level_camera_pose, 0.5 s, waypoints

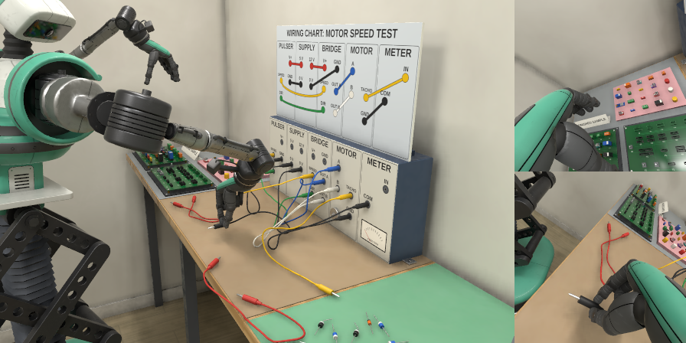R -89 464 1018, -12 99 -7, -49 0 87, 0, tips 15 37 124, 16 58 126, 7 45 63, -11 42 56, -22 42 51. L -320 157 1490, 0 100 0, -70 0 -71, 96, tips 15 12 123, 21 -106 124, 4 -106 125, -13 -107 122, -28 -104 102. Base. Camera 510, 0 31 95, 100 1 0
R478616505488599493451500587000t500500500i500500500m500500500r500500500l500500500 L420539622500600500430500429096t500500500i500500500m500500500r500500500l500500500 B500500500

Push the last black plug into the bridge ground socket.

R485606509479598502508499600000t502512496i502489496
